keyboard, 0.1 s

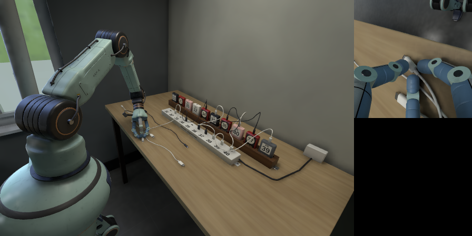R -178 537 776, 19 71 -68, -18 71 68, 14, tips 0 -15 147, 13 8 147, -13 7 147. Base. Camera 556, 2 48 88, 100 -3 0

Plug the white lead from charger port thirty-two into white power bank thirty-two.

> a2 f1 s1 q2
